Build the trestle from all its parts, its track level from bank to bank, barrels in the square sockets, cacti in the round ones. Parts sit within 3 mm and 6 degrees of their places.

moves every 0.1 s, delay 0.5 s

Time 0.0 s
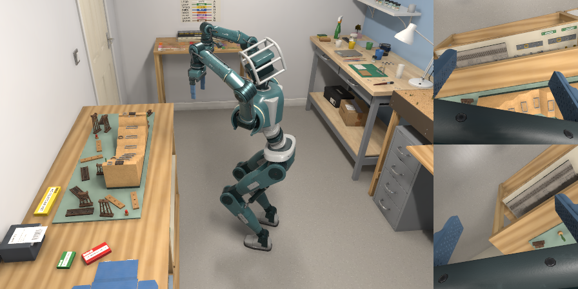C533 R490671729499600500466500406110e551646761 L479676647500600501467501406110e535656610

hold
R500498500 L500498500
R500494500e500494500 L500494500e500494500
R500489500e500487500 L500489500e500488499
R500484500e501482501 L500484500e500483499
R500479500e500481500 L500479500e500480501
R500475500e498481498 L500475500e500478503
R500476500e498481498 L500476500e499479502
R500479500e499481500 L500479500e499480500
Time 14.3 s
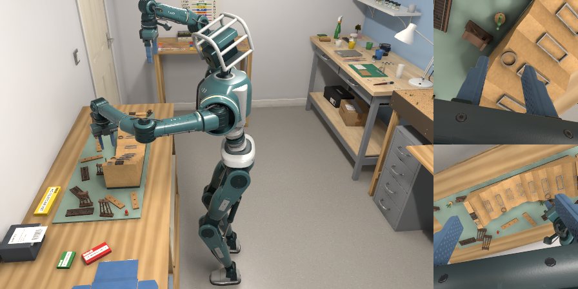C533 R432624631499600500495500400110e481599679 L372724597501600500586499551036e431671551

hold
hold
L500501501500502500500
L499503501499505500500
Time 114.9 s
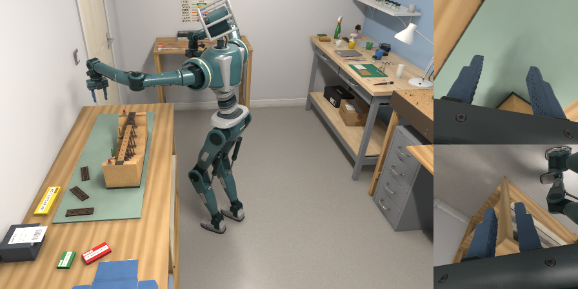C533 R465709826500600500584500446022e530644864 L336715708500600500587500550052e400669670

B471535494
B470536494
B469537493
B468538493
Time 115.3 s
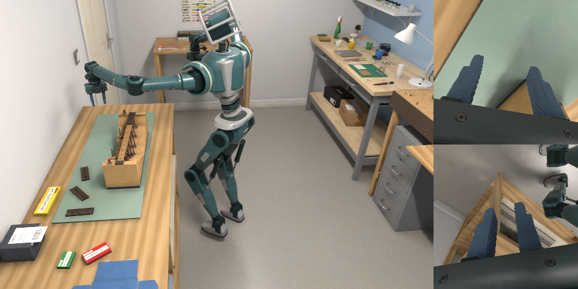C533 R469709810500600500583500445022e534644847 L337715695500600500587500549052e401669656

B468538493
B468539493
B468539493
B468539493
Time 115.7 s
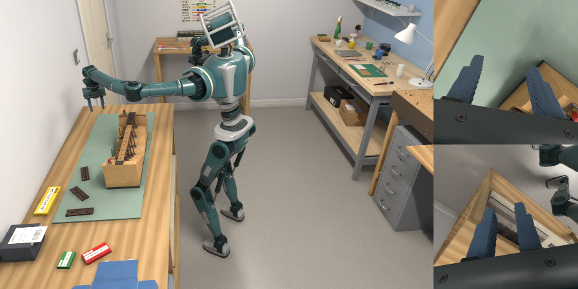C533 R473709791500600500582500443022e538644827 L339715678500600500588500547052e403669638

B468539493
B468539493
B468538494
B469537494
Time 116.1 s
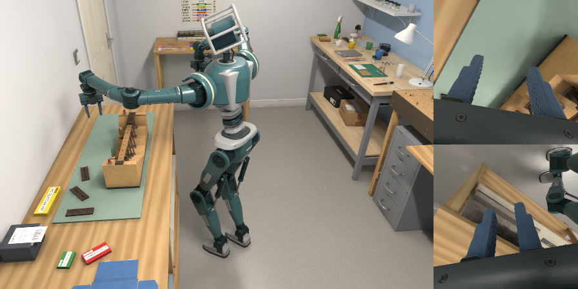C533 R477709770500600500581500441022e543644804 L341715660500600500589500545052e403669618

B470536494
B471535493
B472534494
B473532494
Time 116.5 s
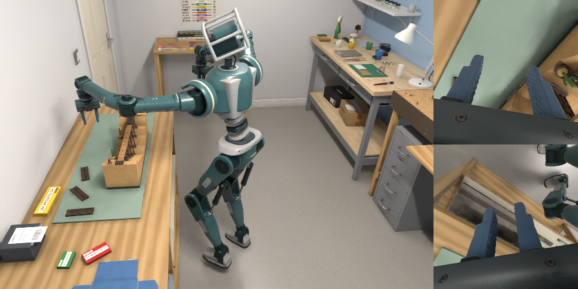C533 R481709748500600500580500439022e548644781 L342715641500600500590500543052e404669598

B474531495
B476529495
B477527495
B479525495
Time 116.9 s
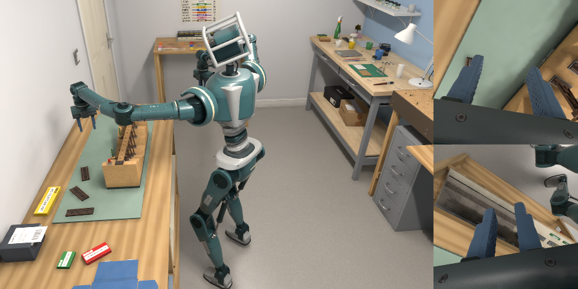C533 R484709728500600500578500438022e551644759 L343715623500600500591500541052e404669579

B481523496
B483521497
B484519497
B486516497
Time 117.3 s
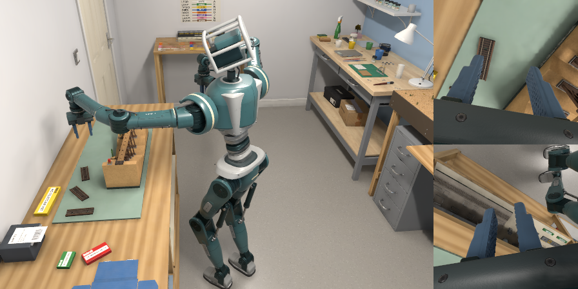C533 R486709710500600500577500437022e554644741 L344715608500600500592500540052e403669563

B489513497
B491510498
B493508499
B496506499
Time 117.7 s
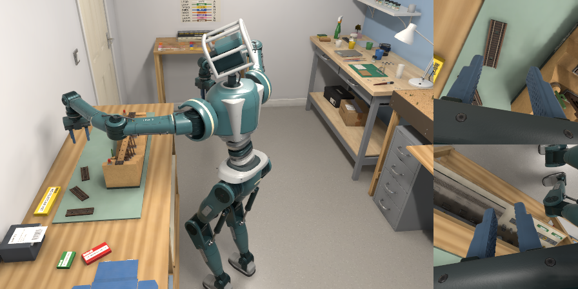C533 R487709697500600500576500436022e556644727 L344715597500600500592500539052e403669551

hold
hold
hold
hold
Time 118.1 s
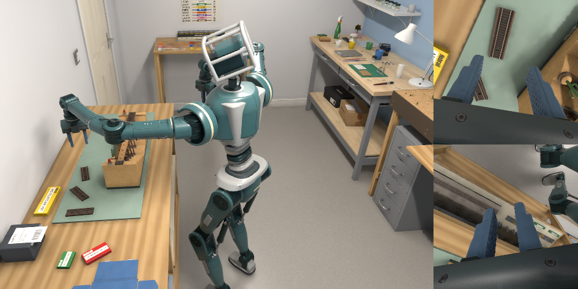C533 R488709690500600500576500435022e557644719 L344715591500600500593500538052e403669544

hold
hold
hold
L498502498
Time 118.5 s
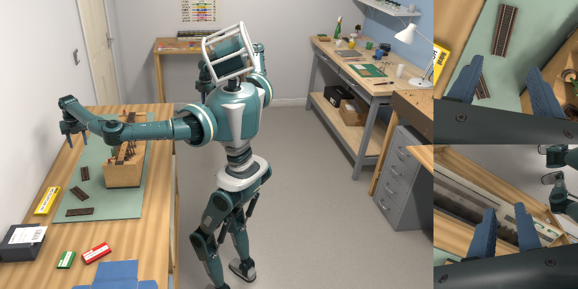C533 R488709688500600500576500435022e557644717 L344715589500600500593500538052e402669543

L496505497
L497515498
L499525500
L499533500500499500500
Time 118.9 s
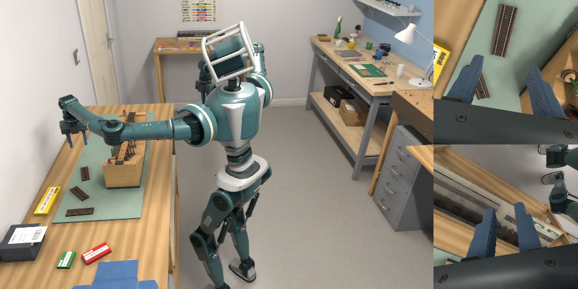C533 R488709688500600500576500435022e557644717 L344715589500600500593500538052e402669543

L499539500
L500542500
L500542500
L500536500
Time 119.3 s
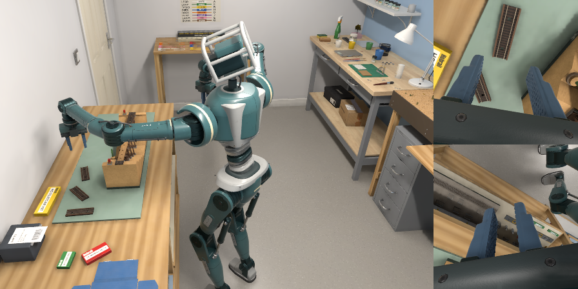C533 R488709688500600500576500435022e557644717 L343720588500600500593500538052e402670543

L500527500
L500518500
L500509500
hold
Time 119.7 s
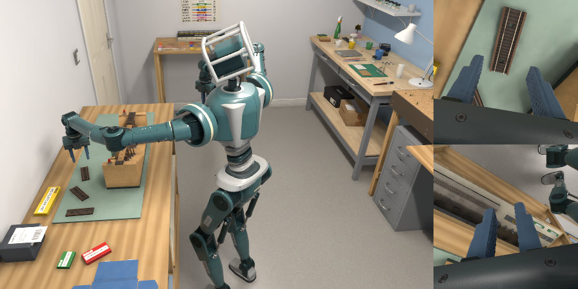C533 R488709688500600500576500435022e557644717 L343737588501600500592500538052e403676543

hold
L500500500
hold
L500501500
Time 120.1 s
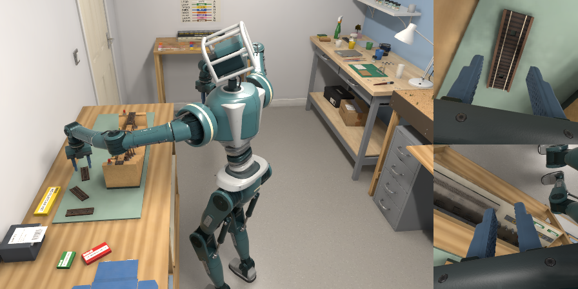C533 R488709688500600500576500435022e557644717 L343748588500600500592500538052e403681544

L500504500499501500500
L500507501498501500500
L500511501498501500500
L500514501
L500513500499501500500
L500509500
L500505500
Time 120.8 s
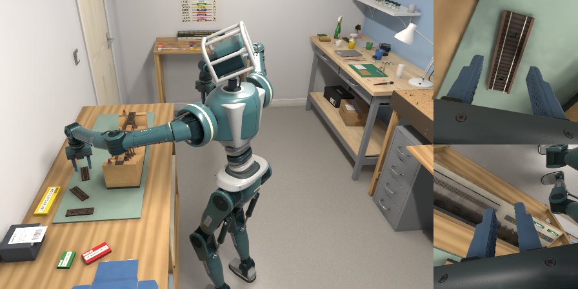C533 R488709688500600500576500435022e557644717 L343749588500600500593500538052e403682545

hold
hold
L500500500500500500478
hold
